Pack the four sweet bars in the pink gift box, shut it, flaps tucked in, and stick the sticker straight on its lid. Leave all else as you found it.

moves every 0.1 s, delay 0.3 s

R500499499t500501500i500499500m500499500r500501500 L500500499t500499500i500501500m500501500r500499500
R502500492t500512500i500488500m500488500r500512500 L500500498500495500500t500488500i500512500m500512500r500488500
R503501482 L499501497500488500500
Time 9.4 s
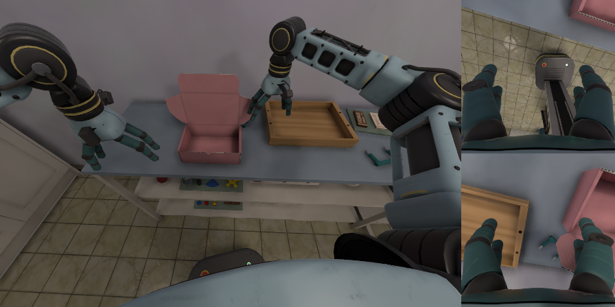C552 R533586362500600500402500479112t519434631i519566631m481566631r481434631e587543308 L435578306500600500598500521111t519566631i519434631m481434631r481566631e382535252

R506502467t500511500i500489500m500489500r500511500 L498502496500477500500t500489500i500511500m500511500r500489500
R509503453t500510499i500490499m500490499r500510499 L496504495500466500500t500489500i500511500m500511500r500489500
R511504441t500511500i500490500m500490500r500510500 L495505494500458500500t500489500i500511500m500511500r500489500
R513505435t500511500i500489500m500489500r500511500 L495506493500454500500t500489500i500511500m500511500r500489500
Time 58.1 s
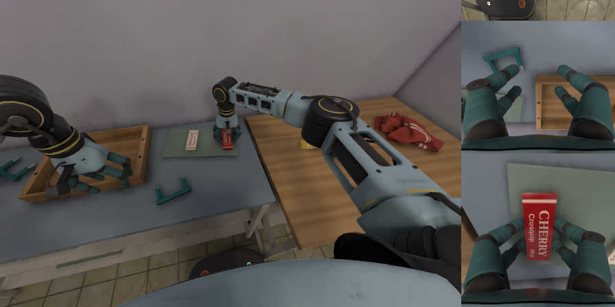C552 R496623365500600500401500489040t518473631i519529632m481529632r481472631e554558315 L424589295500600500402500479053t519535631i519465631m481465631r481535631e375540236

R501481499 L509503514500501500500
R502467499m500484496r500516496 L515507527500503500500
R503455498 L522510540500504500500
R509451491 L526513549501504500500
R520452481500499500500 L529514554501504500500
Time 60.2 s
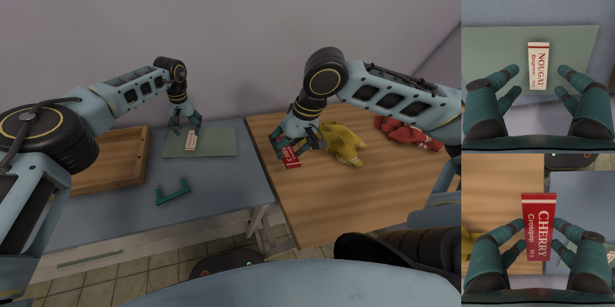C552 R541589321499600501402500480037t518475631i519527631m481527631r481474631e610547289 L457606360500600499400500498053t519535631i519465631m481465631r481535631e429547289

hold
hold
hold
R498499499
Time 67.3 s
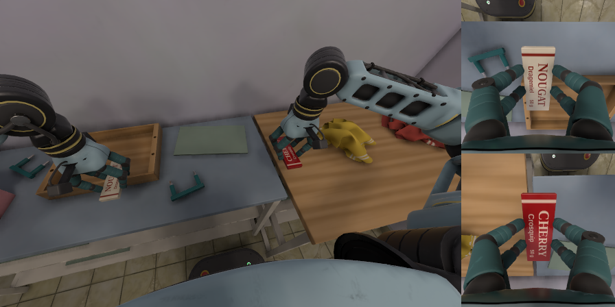C552 R541589320500600500402500480037t518475631i519528631m481527631r481474631e610547289 L424589295499600500402499479036t519526631i519473631m481473631r481526631e374540237

B494556500
B494560500
B494562500
B494565500
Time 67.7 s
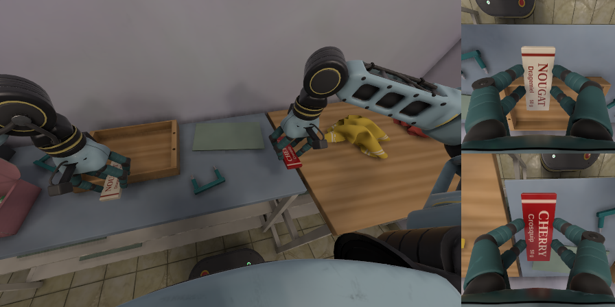C552 R541589320500600500402500480037t518475631i519528631m481527631r481474631e610547289 L424589295500600500402500479036t519526631i519473631m481473631r481526631e375540237

B493567500
B493569501
B493571501
B493572500
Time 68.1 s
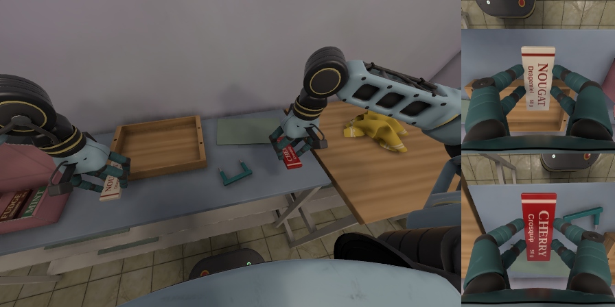C552 R541589320500600500402500480037t518475631i519528631m481527631r481474631e610547290 L424589295500600500402500479036t519526631i519473631m481473631r481526631e375540237

B493573500
B493573500
B493572500
B493571500
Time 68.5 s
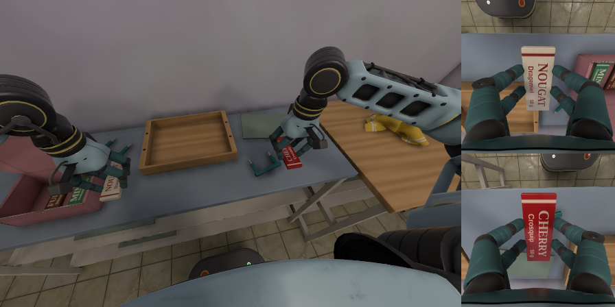C552 R541589320500600500402500480037t518475631i519528631m481527631r481474631e610547290 L424589295500600500402500479036t519526631i519473631m481473631r481526631e375540237

B493571500
B493569500
B493567500
B494564500
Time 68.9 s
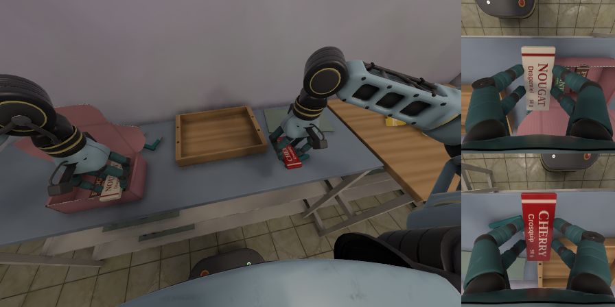C552 R541589320500600500402500480037t518475631i519528631m481527631r481474631e610547290 L424589295500600500402500479036t519526631i519473631m481473631r481526631e375540237

B494561500
B494557500
B495554500
B495550501
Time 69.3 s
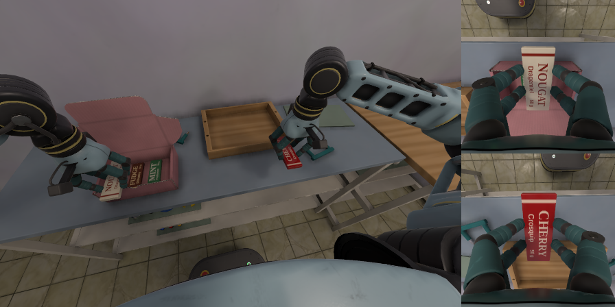C552 R541589320500600500402500480037t518475631i519528631m481527631r481474631e610547290 L424589295500600500402500479036t519526631i519473631m481473631r481526631e375540237

B495546501
B496541500
B497536500
B497531500
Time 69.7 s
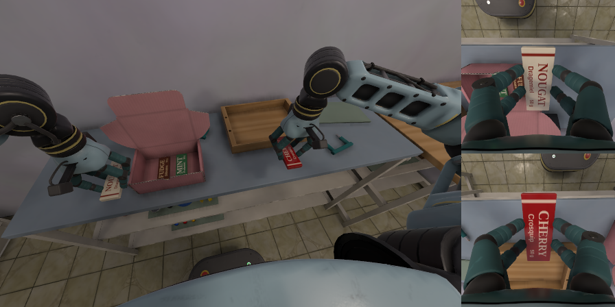C552 R541589320500600500402500480037t518475631i519528631m481527631r481474631e610547290 L424589295500600500402500479036t519526631i519473631m481473631r481526631e375540237

B497525500
B498520500
B499515500
B499509500
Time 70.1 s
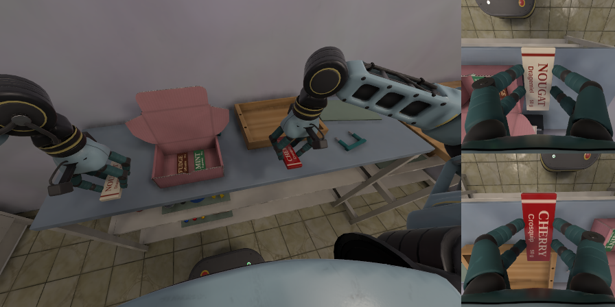C552 R541589320500600500402500480037t518475631i519528631m481527631r481474631e611547290 L424589295500600500402500479036t519526631i519473631m481473631r481526631e375540237

hold
hold
hold
hold
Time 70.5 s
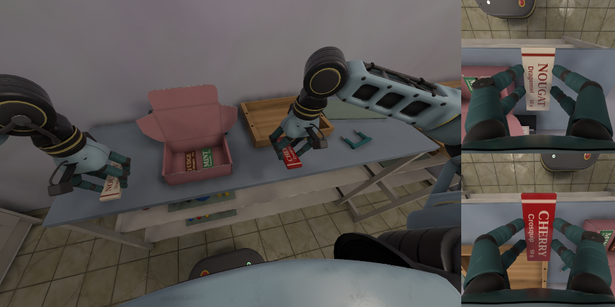C552 R542589320500600500402500480037t518475631i519528631m481527631r481474631e611547290 L424589295500600500402500479036t519526631i519473631m481473631r481526631e376540237

hold
R498499499
R489501502
R477504505
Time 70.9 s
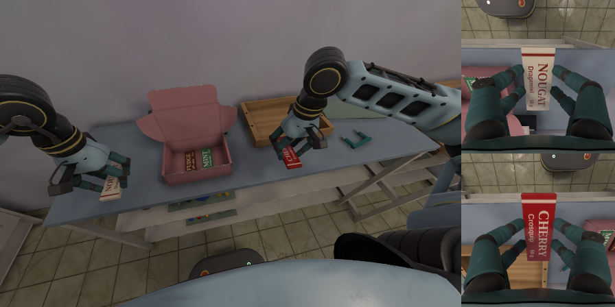C552 R541589320500600500402500480037t518475631i519528631m481527631r481474631e610547290 L424589295500600500402500479036t519526631i519473631m481473631r481526631e375540237

R460507509
R448509512
R440510514
R437511515e447498536
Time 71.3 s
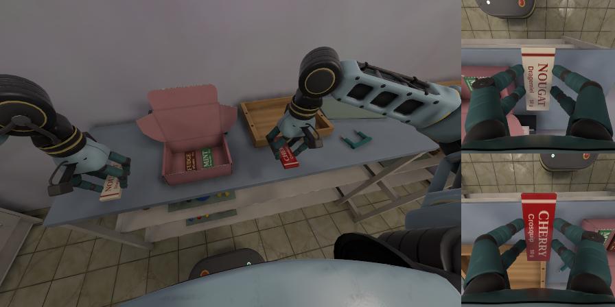C552 R539589321500600500402500479037t518475631i519528631m481527631r481474631e607547293 L424589295500600500402500479036t519526631i519473631m481473631r481526631e375540237

R436511515
R437511515
R437511515
R437511515
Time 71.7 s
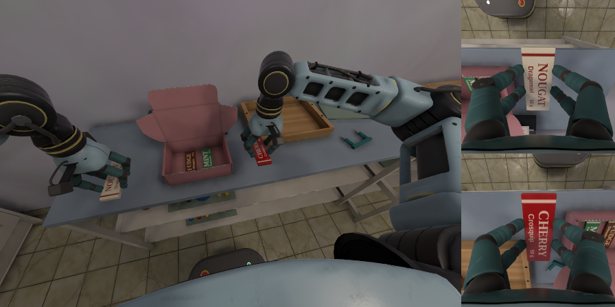C552 R519593326501600499402501480037t518475631i519528631m481527631r481474631e592547306 L424589295500600500402500479036t519526631i519473631m481473631r481526631e375540237

R438511514
R441510513
R452508511
R464506508e462501500
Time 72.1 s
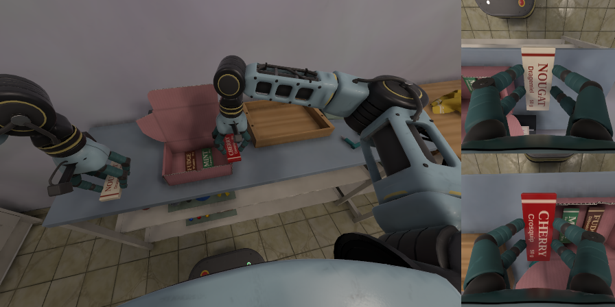C552 R497597332501600499402501480037t518475631i519528631m481527631r481474631e571547314 L424589295500600500402500479036t519526631i519473631m481473631r481526631e375540237

R480503505e478497499
Re492497499
R499500500
hold
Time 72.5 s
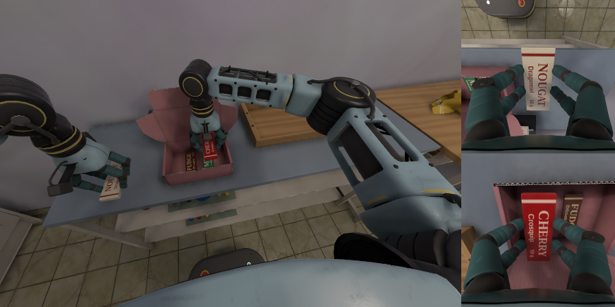C552 R480600336501600499402501480037t518475631i519528631m481527631r481474631e553549315 L424589295500600500402500479036t519526631i519473631m481473631r481526631e376540237

hold
hold
hold
hold
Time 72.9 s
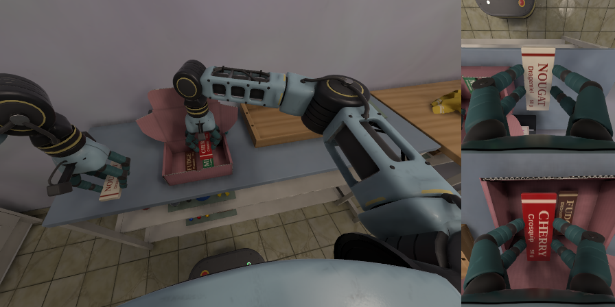C552 R477600336500600500402500480037t518475631i519528631m481527631r481474631e551548315 L424588295500600500402500479036t519526631i519473631m481473631r481526631e375540237

R503499500
hold
hold
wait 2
R501510499
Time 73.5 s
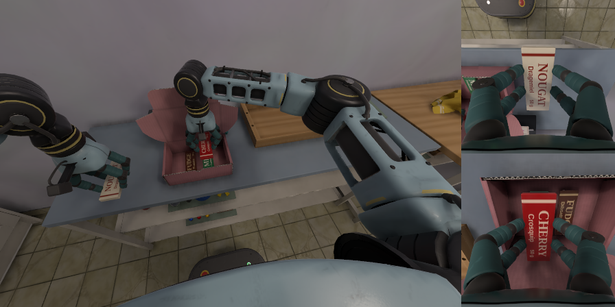C552 R477600337500600500402500480037t518475631i519528631m481527631r481474631e551548315 L424589295500600500402500479036t519526631i519473631m481473631r481526631e375540237

R501522499
R501535499
R501541499
R501538499
R501531499
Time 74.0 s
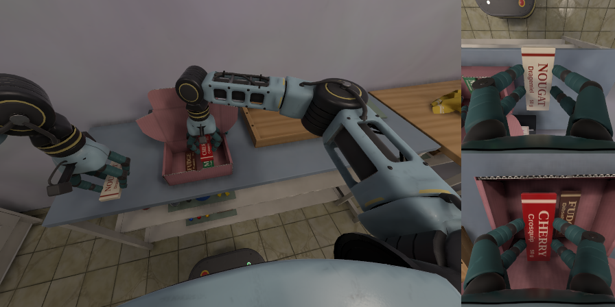C552 R477605337500600500402500480037t518475631i519528631m481527631r481474631e551549315 L424588295500600500402500479036t519526631i519473631m481473631r481526631e375540237

R501523499
R501517499
R501510499
hold
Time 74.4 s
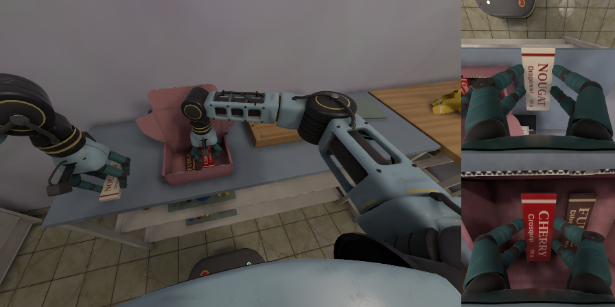C552 R477618337500600500402500480037t518475631i519528631m481527631r481474631e551556315 L424588295500600500402500479036t519526631i519473631m481473631r481526631e375540237

hold
hold
Rt500507499i500487497m500489498r500513496
Rt500502499i500496499m500496499r500505499
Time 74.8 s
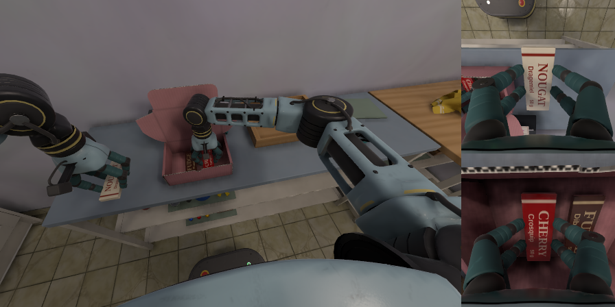C552 R477621337500600500402500480037t518475631i519528631m481527631r481474631e551558315 L424588295500600500402500479036t519526631i519473631m481473631r481526631e375540237

Rt500499500i500501500m500501500r500499500
Rt500497500i500503500m500503500r500497500
Rt500495500i500505500m500505500r500495500
Rt500492500i500506500m500507500r500493500
R501500499t500494500i500504500m500504500
hold
R501498499 L502500500
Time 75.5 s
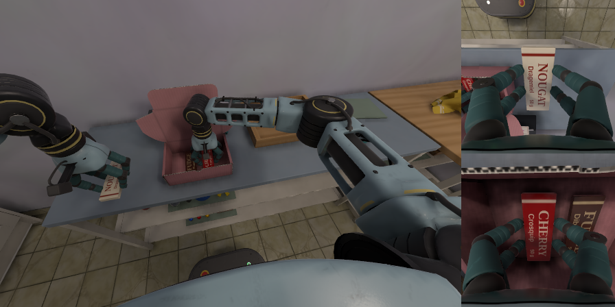C552 R477621337500600500402500480045t518471631i519531631m481531631r481471631e551558315 L424588295500600500402500479036t519526631i519473631m481473631r481526631e375540237

R501487500 L509502506
R501473500 L518504515
R502458500e502479501 L529508526
R506449498e504475501 L537511533
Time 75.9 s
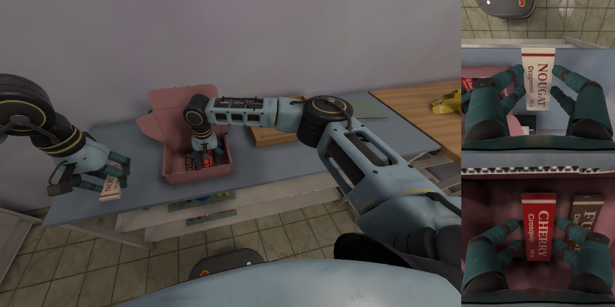C552 R477621337500600500402500480052t518466631i519534631m481534631r481466631e551558315 L425589295500600500402500479036t519526631i519473631m481473631r481526631e375540237

R521449494e519474501 L543513538
R538456489 L545514540
R557468485 L547513541
R568478482 L547513541
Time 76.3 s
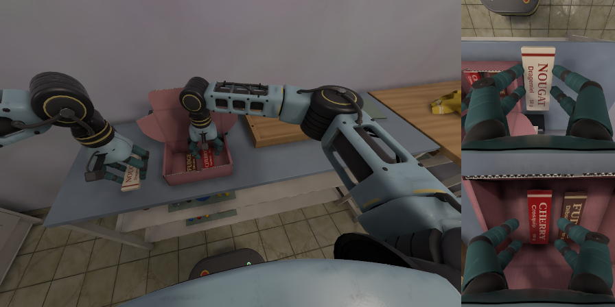C552 R478608336500600500402500480052t518466631i519534631m481534631r481466631e552553315 L434592304499600499402499479036t519526631i519473631m481473631r481526631e380537248

R574484481 L546513540
R576487480 L543512538
R575487480e569496470 L535510531
R575487480 L525508522
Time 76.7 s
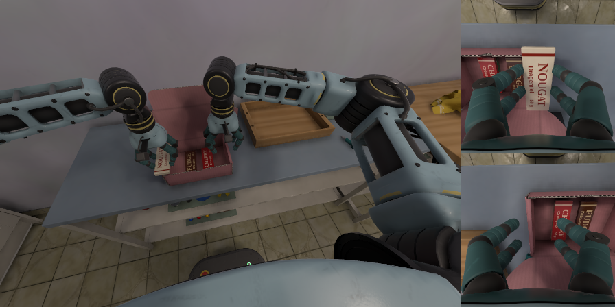C552 R497596332499600501402499480052t518466631i519534631m481534631r481466631e569547314 L449597319499600499402499479036t519526631i519473631m481473631r481526631e391535266

R572487479 L514504512
R567489480
R554491484
R540493489
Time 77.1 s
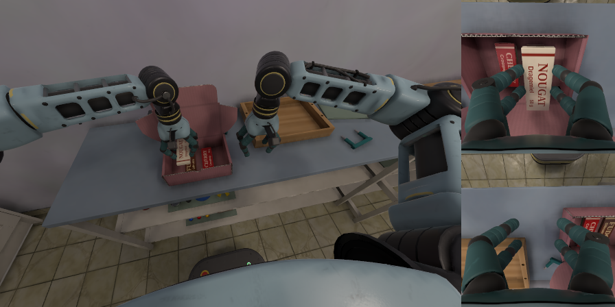C552 R522592325499600501402499480052t518466631i519534631m481534631r481466631e593546304 L460601329499600499402499479036t519526631i519473631m481473631r481526631e403537278

R523496493
hold
hold
hold
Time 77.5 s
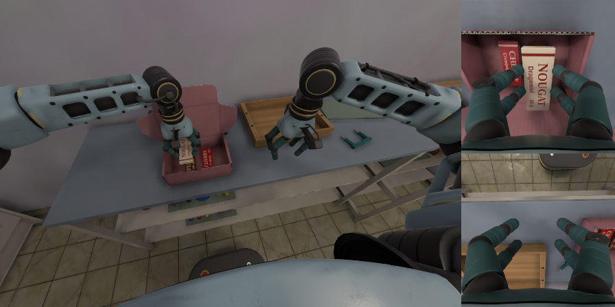C552 R540589321499600501402499480052t518466631i519534631m481534631r481466631e608547291 L461601330500600500402500479036t519526631i519473631m481473631r481526631e405538279

hold
hold
hold
R498499499
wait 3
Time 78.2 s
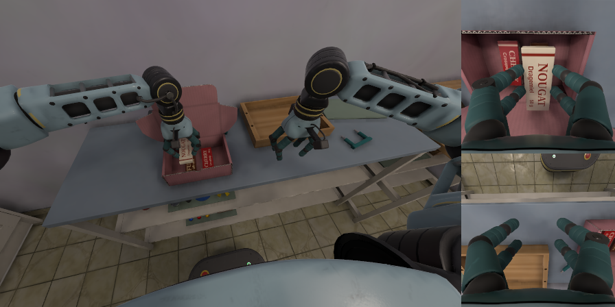C552 R542589320500600500402500480052t518466631i519534631m481534631r481466631e610547289 L461601330500600500402500479036t519526631i519473631m481473631r481526631e405538279

hold
L500511499
L500523499
L499535499
L499540499
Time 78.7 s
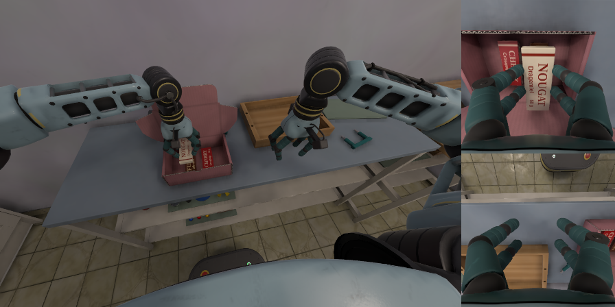C552 R541589320500600500402500480052t518466631i519534631m481534631r481466631e610547289 L461601330500600500402500479036t519526631i519473631m481473631r481526631e405538279

L499537499
L499531498
L499523498e502507502
L499517498
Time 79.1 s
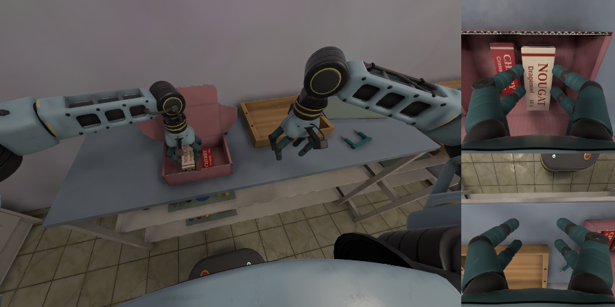C552 R541589320500600500402500480052t518466631i519534631m481534631r481466631e610547289 L461611330500600500402499479036t519526631i519473631m481473631r481526631e405542280

L500510499
L500505499
hold
hold
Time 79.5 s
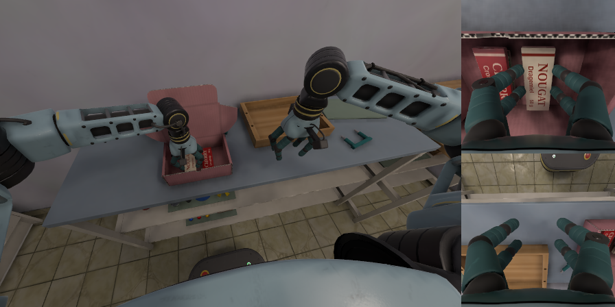C552 R541589320500600500402500480052t518466631i519534631m481534631r481466631e610547289 L461620330500600500402499479036t519526631i519473631m481473631r481526631e406546281

Rt500506500i500494500m500494500r500506500 Lt500493499i500513497m500513497r500487497
Rt500503500i500496500m500496500r500504500 Lt500498500i500504499m500504499r500496499
Rt500512498i500482496m500482496r500518496 Lt500501500i500499500m500499500r500501500
Rt500505500i500495500m500495500r500505500 Lt500503500i500497500m500497500r500503500
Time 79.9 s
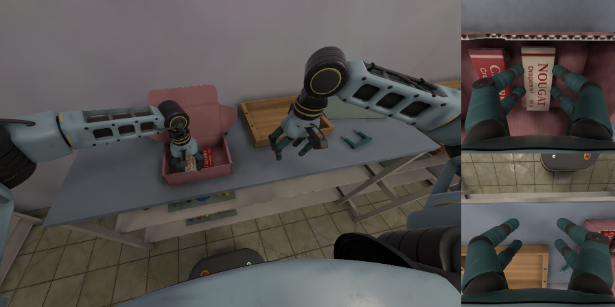C552 R541589320500600500402500480052t518466631i519534631m481534631r481466631e610547289 L461622330500600500402500479036t519526631i519474631m481474631r481526631e406546281

Ri500495500m500495500r500504500 Lt500505500i500495500m500495500r500505500
Ri500500501m500500501r500500501 Lt500507500i500493500m500493500r500507500
Rt500511497i500482495m500482495r500517495 Lt500505500r500505500
Rt500503501i500499501m500499501r500501501 Lt500502500i500497500m500497500
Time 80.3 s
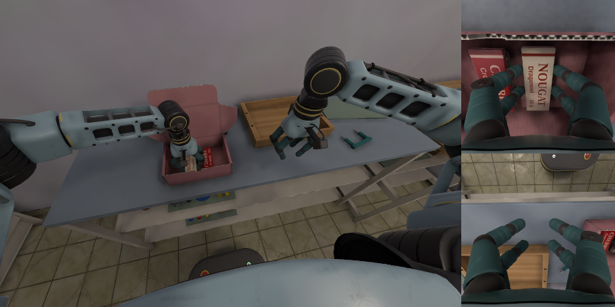C552 R541589320500600500402500480032t518475630i519523630m481523630r481477630e610547289 L461622330500600500402500479041t519529631i519471631m481471631r481529631e406546281

Rt500508498i500488496m500488496r500511497
Rt500496501i500508502m500508502r500493502
R499499499500501501500t500497501r500494502 L499497499
R494494501499505504500 L499486499
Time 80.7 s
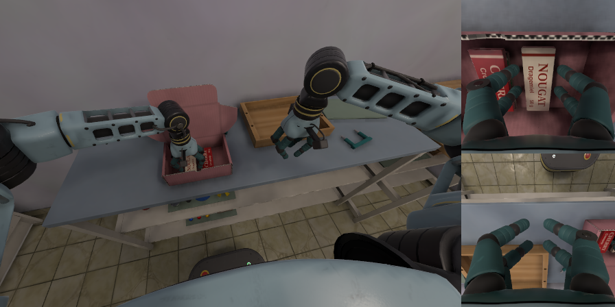C552 R541589320500600500402500480020t518480630i519516629m481516629r481483629e610547289 L461622330500600500402500479052t519534631i519466631m481466631r481534631e406546281

R488489504498511509500 L500472499
R479481508495519515500 L499457499500501500500
R473475511492525520500 L497446498500503498500
R467470514489530524500 L489440494502510492500
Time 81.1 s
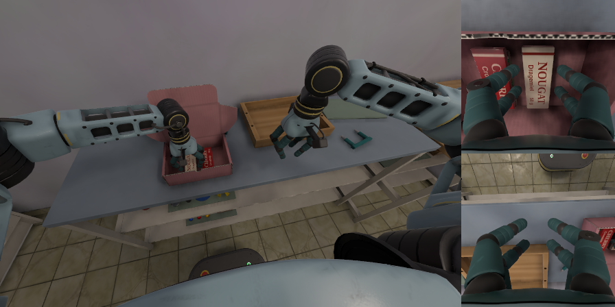C552 R540588321497600499402497483029t518477631i519522631m481522631r481478631e610547289 L461619330500600500402500479051t519534631i519466631m481466631r481534631e406545281

R464467515486532526500 L479439490505519485500
R462466516483532526500 L469442486509528478500
R462466516480531526500e495499506 L462446483512533474500
R462469519477530526500e494501507 L460450481516535472500
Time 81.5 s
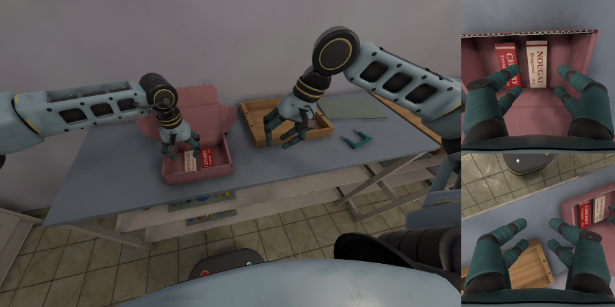C552 R530579325473596494404474514030t518477631i519523631m481523631r481477631e609547290 L459601329505600502401505486051t519534631i519466631m481466631r481534631e402539278

R465472522475528526500e493503508 L459452482519535472500
R467478527472527525500e490507511 L460453483523534473500
R470483532470525525500e488510513 L461454486526533474500
R473489538468522524500e485514515 L466459494529531475500
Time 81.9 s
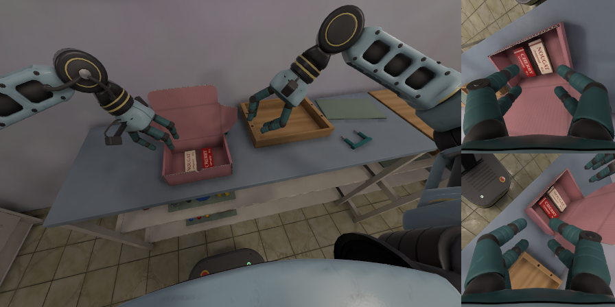C552 R517568331443581487428457554030t518477631i519523631m481523631r481477631e607547293 L448583324536593509409533526051t519534631i519466631m481466631r481534631e385540261

R475494542467520524500e481516517 L471466505532528475500
R477499543467517522500e478519518 L480476522535525475500
R480501541469514520500e475526518 L487485536537522475500
R485502534475510516500e476528515 L493493546537519477500
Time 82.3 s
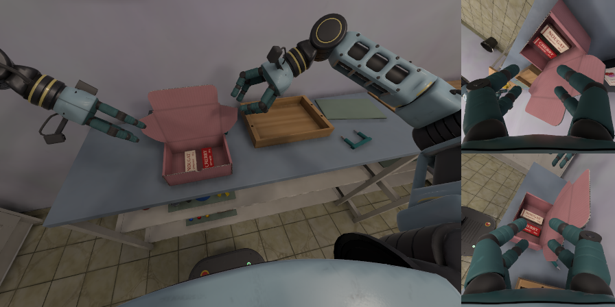C552 R506562342419556482459467585030t518477631i519523631m481523631r481477631e603549298 L436567321567573515440541568051t519534631i519466631m481466631r481534631e376546244

R489502525482507512500e480524511 L498498550535515479500
R494501513490504507500e487517506 L501500543530510482500
Re494507503 L502501532523505487500
L501501518514502492500
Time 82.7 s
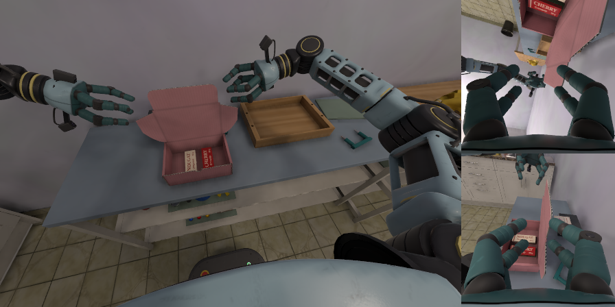C552 R499561356407530480477493597030t518477631i519523631m481523631r481477631e595556304 L432561333588543518471519594051t519534631i519466631m481466631r481534631e377551246

hold
hold
hold
hold
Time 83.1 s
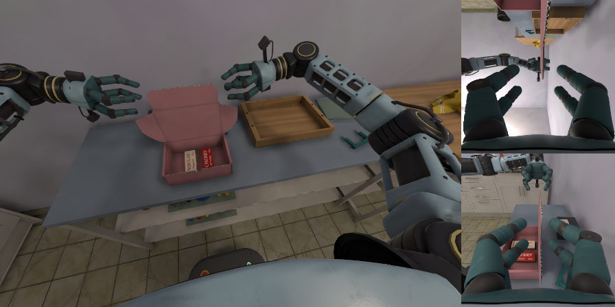C552 R498561358405525481480498598030t518477631i519523631m481523631r481477631e592560305 L432561343595525520480499598051t519534631i519466631m481466631r481534631e381557256

hold
R489502496t500503499i500496499m500496499r500505498e493507503 L511502501t500488500i500512500m500512500r500488500
R479505493t500512496i500483495m500483495r500518494e489512504 L522504502
R472507492t500505499i500494499m500494499r500507498e486511506 L529506504t500488500i500512500m500512500r500488500
R472507493t500513496i500481493m500481493r500520493 L529507504t500497499i500506499m500506499r500494499
